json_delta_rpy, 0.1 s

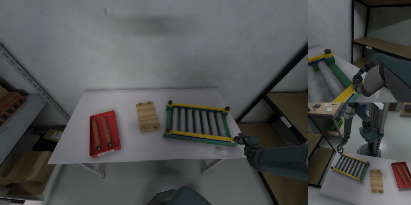R 536 132 101, 26 52 -81, 90 -44 0, 11, tips 9 29 123, 15 66 125, 7 45 62. Base. Head 48 49. Camera -7 231 742, 44 49 -75, 74 -67 0

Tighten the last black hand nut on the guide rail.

{"arm": {"position": {"x": -0.3, "y": 0.0, "z": 0.1}, "rotation": {"roll": 0.2, "pitch": -0.1, "yaw": -0.2}, "grip": 0.00, "thumb": {"thumb_x": -6.6, "thumb_y": -8.4, "thumb_z": 1.9}, "index": {"index_x": -0.9, "index_y": 8.3, "index_z": 2.6}}}
